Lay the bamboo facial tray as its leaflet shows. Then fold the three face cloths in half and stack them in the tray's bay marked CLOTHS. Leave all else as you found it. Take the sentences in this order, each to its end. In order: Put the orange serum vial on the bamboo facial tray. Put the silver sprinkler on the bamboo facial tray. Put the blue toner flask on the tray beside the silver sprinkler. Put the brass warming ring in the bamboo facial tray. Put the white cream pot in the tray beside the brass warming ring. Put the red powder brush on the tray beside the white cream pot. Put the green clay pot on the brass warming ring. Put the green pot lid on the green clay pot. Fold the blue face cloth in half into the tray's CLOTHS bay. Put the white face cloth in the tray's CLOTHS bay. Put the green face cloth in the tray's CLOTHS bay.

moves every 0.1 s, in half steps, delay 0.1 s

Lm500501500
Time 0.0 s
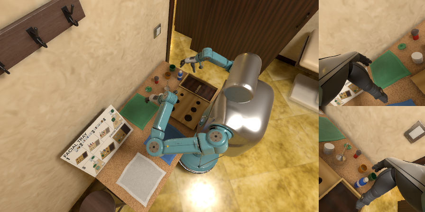C562 R562754472500600500412500548096t515488623i521606624m504606625e647741462 L497746384500600500588500452096t515512623i521394624m504394625e501714303

L499502496
L498502487500502500500
L497504477t500497501i500502501m500501500
L494508468500502500500t500490503i500506502m500503501
L492510458500504500500t500499500i500501500m500501500
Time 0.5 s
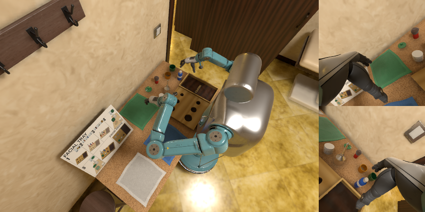C562 R562754472500600500412500548096t515488623i521606624m504606625e647741462 L497747380500600500587500451096t515509624i521396625m504395625e501714297

L490510449500506500500t500487503i500509502m500507500
L490514441500506500500t500500499i500501500m500501500
L487516432500506500500t500496501
L487518426500508500500t500488501i500501500m500502500
L487516424500508500500t500501499i500494498m500502499
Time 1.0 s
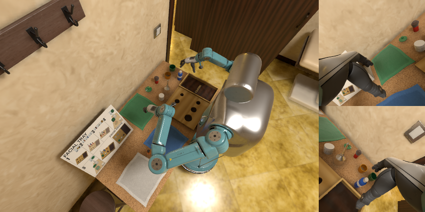C562 R562754472500600500412500548096t515488623i521606624m504606625e647741462 L494750363500600500584500446084t515501626i521405627m504398626e506712277

L487516424500508500500t500501499i500499498m500504500
L487518424500508500500t500504498i500499498m500505500
L487518426498506498500t500499499i500503498m500505500
L487518426498506498500t500497500i500500499m500505500
L487520426500508500500t500495500i500503500m500505500
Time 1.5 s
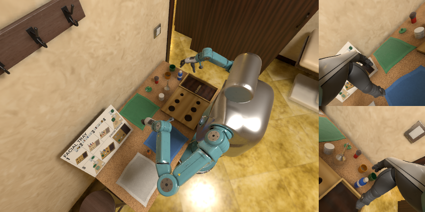C562 R562754472500600500412500548096t515488623i521606624m504606625e647741462 L490755345500600500580500440079t515500624i521407626m504405625e515706258

L489524426500508500500t500495500i500504500m500505500
L492530429500508500500m500505500
L495538434500508500500t500496500i500503500m500505500
L496540440500506500500t500497500i500504500m500504500
L497538446500506500500t500490500i500506500m500503500
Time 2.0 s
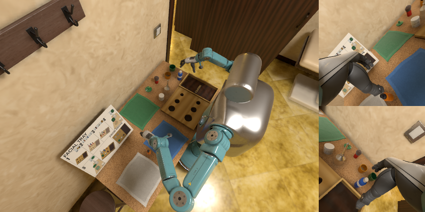C562 R562754472500600500412500548096t515488623i521606624m504606625e647741462 L488764324500600500575500434066t515493624i521412626m504413625e529693242

L497532456500506500500t500498500i500501500m500502500
L499526463500506500500t500495500i500503500m500503500
L500520471t500502500i500501500m500502500
L498516479500502500500m500501500
L498510487
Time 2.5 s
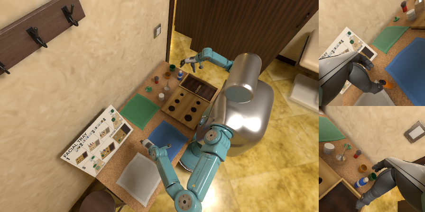C562 R562754472500600500412500548096t515488623i521606624m504606625e647741462 L488770315500600500572500431058t515489625i521416626m504416625e533689240

hold
hold
hold
L500506500
L500512500t500499500i500502500m500501500
L500518498t500495500i500503500m500502500
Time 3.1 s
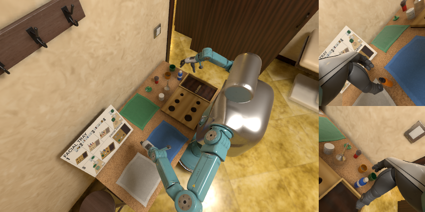C562 R562754472500600500412500548096t515488623i521606624m504606625e647741462 L488772314500600500572500431059t515490625i521416626m504416625e533689240

L501524496t500498500i500501500
L501532496t500495500i500503500m500502500
L501538496t501486498i500510499m500506499
L501544496498500500500t500499500i500501500m500501500
L502548498t500491499i500506499m500505499
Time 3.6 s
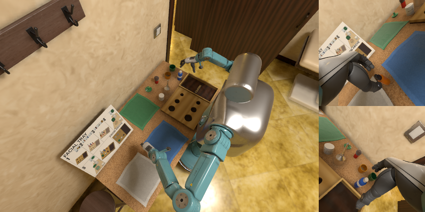C562 R562754472500600500412500548096t515488623i521606624m504606625e647741462 L488780313500600500572500431044t516481624i521423625m504420625e532692241

L500546500t499505500i500498500m500501500
L500540498
L500534498
L500528500t500502500m500501500
L500520500
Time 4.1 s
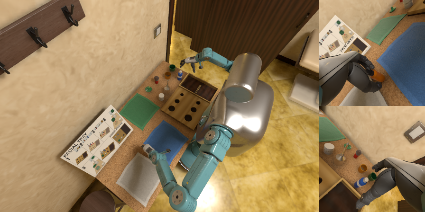C562 R562754472500600500412500548096t515488623i521606624m504606625e647741462 L488792313500600499572499431047t515484624i521422625m504422625e529699243

L500514500
hold
hold
hold
Lt500495500i500505500m500505500
Lt500489500i500511500m500510500
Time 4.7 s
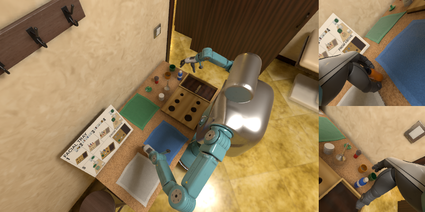C562 R562754472500600500412500548096t515488623i521606624m504606625e647741462 L488793313500600499572500431045t515483624i521423625m504424625e528701244

Lt500489500i500511500m500511500
Lt500490500i500511500m500511500
Lt500492500i500505500m500504500
Lt500503500i500505500m500499500
Lt500498499i500502499m500501499
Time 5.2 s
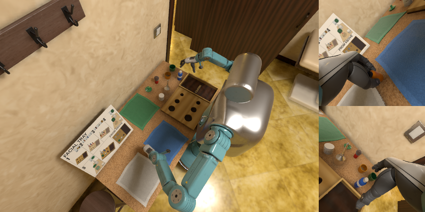C562 R562754472500600500412500548096t515488623i521606624m504606625e647741462 L488793313500600499572500431024t515473624i521435626m504434625e528700244

Lt501492498i500506498m500504499
Lt501489497
Lt501492499i500503499m500502500
Lt501492498i500505499m500502499
hold
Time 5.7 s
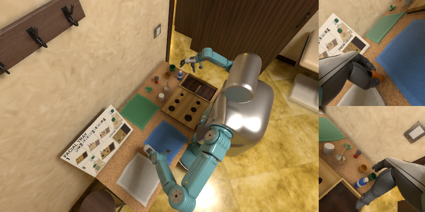C562 R562754472500600500412500548096t515488623i521606624m504606625e647741462 L488793313500600499572500431022t515472624i521435625m504435625e528701244

Lt501491498i500507498m500505498
Lm500505499
hold
L500496500
L500486500
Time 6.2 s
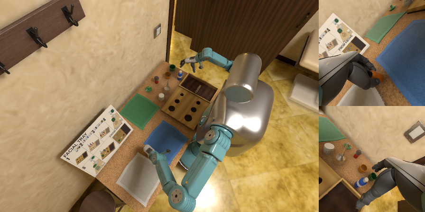C562 R562754472500600500412500548096t515488623i521606624m504606625e647741462 L488793313500600499572499431021t516472624i521436625m504436625e529700244

L500474502
L500464502
L501456504502500500500t500489497
L506454511t500488497i499508498
L513460527500502500500t501486497i499509498m500505498
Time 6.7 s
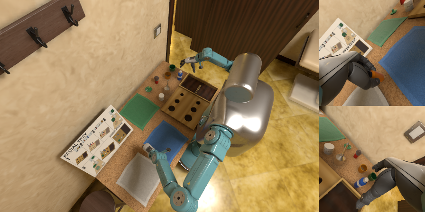C562 R562754472500600500412500548096t515488623i521606624m504606625e647741462 L488783314500600500572500431021t515472624i521436625m504436625e530695242

L523470550500506500500t501486496
L533482568500508500500
L537492577500506500500
L539496579500506500500e467542532
L539496579500506500500
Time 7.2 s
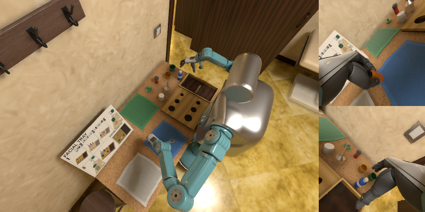C562 R562754472500600500412500548096t515488623i521606624m504606625e647741462 L497779332500600500568500427021t515472624i521436625m504436625e525703247

L539496579500506500500t500491498i500506498m501504498
L541496580500508498500
L539496579502508500500
L538496581502506500500
L540496582500506500500e471550574
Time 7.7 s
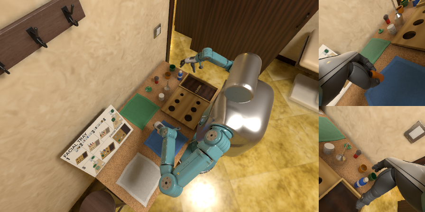C562 R562754472500600500412500548096t515488623i521606624m504606625e647741462 L507778353500600501564500423021t515472624i521436625m505436625e517717262

L539496579500506500500e471544580
L539496579500506500500
L541498580500508500500
L541498578500508500500
L544498576500510500500
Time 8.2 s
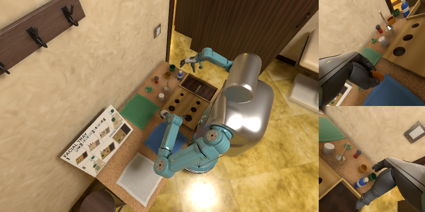C562 R562754472500600500412500548096t515488623i521606624m504606625e647741463 L518777375500600500559500419021t515472624i521436625m505436625e511729284

L546500577500512500500
L546500577502512500500e501520586
L546500577502512500500e503514584
L546500577500512500500t501490497
L546500577500512500500t501489497i499507498m500505498
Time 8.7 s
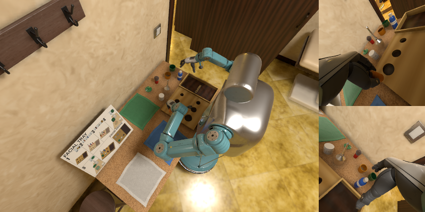C562 R562754472500600500412500548096t515488623i521606624m504606625e647741463 L529777393500600500550500414021t515472624i521436625m505436625e511734303

L546500577502512500500t501487497i499508498
L548500575502512500500t501486496i499509497m500506498
L548500575500512500500e521498578
L546500577500512500500
L546500577502514500500
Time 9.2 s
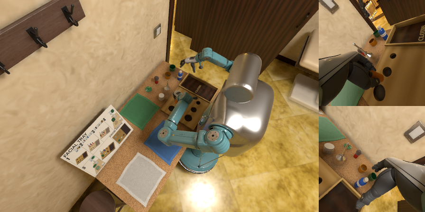C562 R562754472500600500412500548096t515488623i521606624m504606625e647741462 L543777416500600500539500408021t515472624i521436625m504436625e518736329

L546502575502514500500
L546502575500512500500
L541504568500510498500
L532510554502510498500e528490544
L521520535502508500500
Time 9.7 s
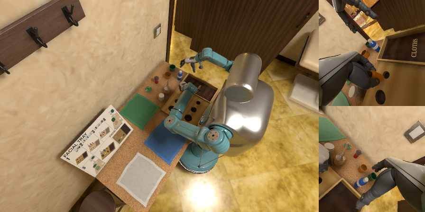C562 R562754472500600500412500548096t515488623i521606624m504606625e647741462 L554778434500600500530500405021t515472624i521436625m504436625e526735344

L514526521
L508528512t501488497i500507498m500505498
L503522507t501491498i500506499
L502514502
L500506500m500504498
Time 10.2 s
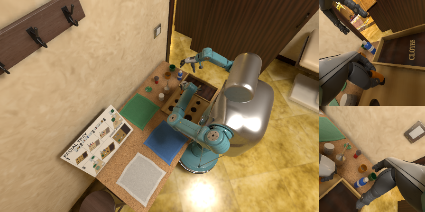C562 R562754472500600500412500548096t515488623i521606624m504606625e647741462 L556785438500600500527500404021t516472624i521436625m504436625e531735348

hold
hold
hold
L500500500
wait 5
L500500500498500500500
hold
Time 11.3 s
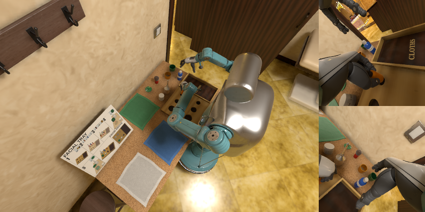C562 R562754472500600500412500548096t515488623i521606624m504606625e647741462 L556785438500600500527500404021t516472624i521436626m504436625e531736348

L498500502498500500500
L498500502498500500500
L498502500496498499500
L496502499496498499500t499491498
L496502499494500499500
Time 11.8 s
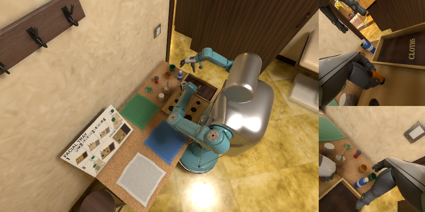C562 R562754472500600500412500548096t515488623i521606624m504606625e647741462 L556786438501600498528498404021t516472624i521436626m504436625e532735349

L496502499
L498504502496500497500
L498508500
L498510500498500500500
L498512500
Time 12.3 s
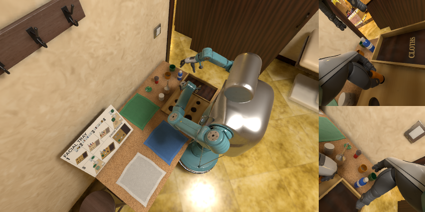C562 R562754472500600500412500548096t515488623i521606624m504606625e647741462 L555787438502600494528494404021t514473624i521436626m504436625e532735349

L500510500
L500510500
L500510500
L502512500
L502512500
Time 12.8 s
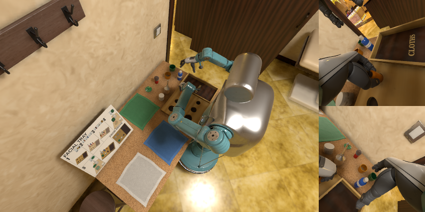C562 R562754472500600500412500548096t515488623i521606624m504606625e647741462 L555790438502600494528494404021t514473624i521436626m504436625e533736349

L500510500t501490498
L500508500
L500508500
Lt501489498i499507498
L500498500t502487497i499508498m501505499
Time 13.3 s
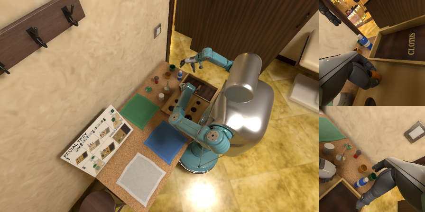C562 R562754472500600500412500548096t515488623i521606624m504606625e647741462 L555792438502600494528494404021t515472624i521437626m504436625e534736349

hold
L500500500i500508497
hold
hold
hold
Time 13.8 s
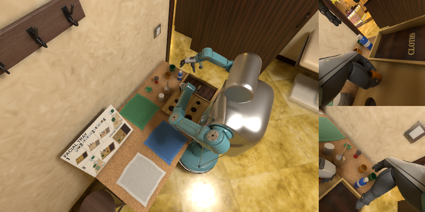C562 R562754472500600500412500548096t515488623i521606624m504606625e647741462 L555792438502600494528494404021t515472624i521437625m505436625e534736349

Lt500492498i500505499m500503499
Lt500499500i500501500m500501500
Lt500501500i500499500m500499500
Lt500502500i500499500m500498500
Lt500502500i500498500m500497500
Lt500502500i500497500m500497500
Lt500506500i500492500m500492500
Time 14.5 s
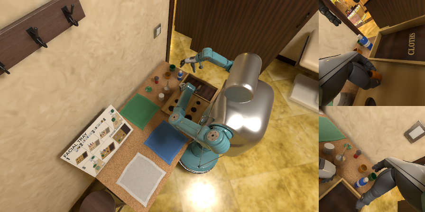C562 R562754472500600500412500548096t515488623i521606624m504606625e647741462 L555792438502600494528494404026t515475624i521435625m505434625e534736349

Lt500510500i500488500m500489500
hold
Lt500505500
hold
Li500499500
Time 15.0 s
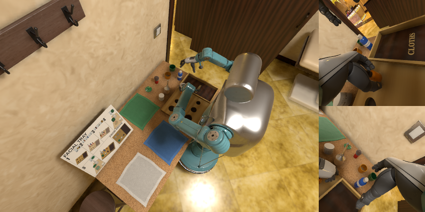C562 R562754472500600500412500548096t515488623i521606624m504606625e647741462 L555792438502600494528494404048t515485624i521422625m505422625e534736349

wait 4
L500492498
L500482498m500499500
L500472500
L500462500t500501500i500499500
L500452500e476468509
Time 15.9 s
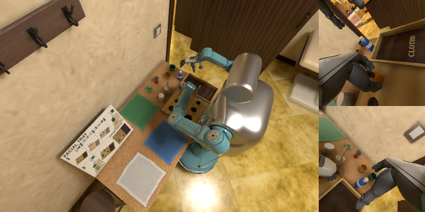C562 R562754472500600500412500548096t515488623i521606624m504606625e647741462 L555786438502600494528494404048t515485625i521422625m505421625e532735350

L496444499t500502500i500498500m500498500e469458512
L489442494500496498500e469462504
L478446489503490496500t500502500i500498500m500498500e463464492
L461460480507482493500t500504500i500496500m500497500e458476475
L447476471510476490500t500502500i500498500
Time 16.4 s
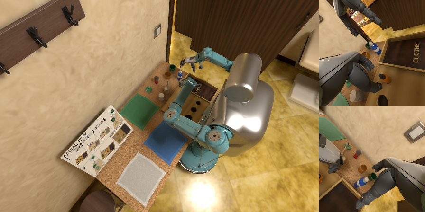C562 R562754472500600500412500548096t515488623i521606624m504606625e647741462 L552773436504600496533495406052t515487625i521420625m505419625e525726350

L440482465511474486500t500505500i500495500m500495500
L440486465511474486500t500502500i500498500m500498500
L439488467511472488500t500507500i500494500m500494500
L440492473511472488500t500502500i500498500m500498500
L440500492513476486500t500506500i500495500m500494500
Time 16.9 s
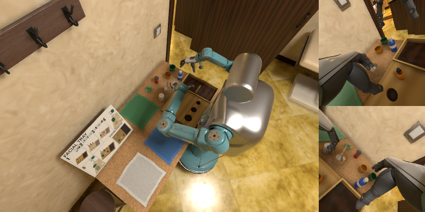C562 R562754472500600500412500548096t515488623i521606624m504606625e647741462 L535768427516598511557500418065t515493625i521413626m504413625e515729333

L443510511516478483500t500503500m500497500
L445518521518478483500t500505500i500495500m500495500e502514482
L445522528518480483500i500497500m500498500
L443522529518480483500t500504500i500497500m500497500
L449524528516480483500i500497500m500497500
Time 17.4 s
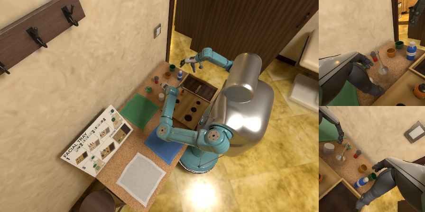C562 R562754472500600500412500548096t515488623i521606624m504606625e647741462 L520772434528591530572501431075t515498625i521408626m504408625e516733329

L465526530513484486500
L482528529510488492500
L499528526
L509524524502498498500
L512522519
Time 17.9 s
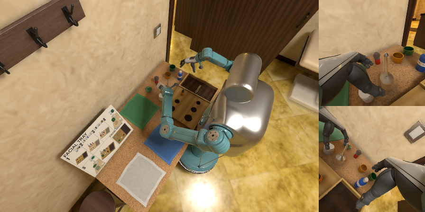C562 R562754472500600500412500548096t515488623i521606624m504606625e647741462 L516778441531587538578500437079t515500625i522406626m504406625e520736332

L510516512
L505508507
hold
hold
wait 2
L502506502t500499500i500501500m500501500
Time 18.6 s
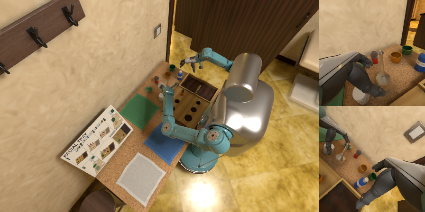C562 R562754472500600500412500548096t515488623i521606624m504606625e647741462 L517781443531587539578500437080t515500625i522406626m504406625e523737335

L503512505t501494501i499504501m500502500
L507518507t500499500i499500500m500501500
L510524510t500495500i500503500m500502500
L512530513t500502499i500499499m500502500
L511534515t500498500i500503500m500504500e517502518
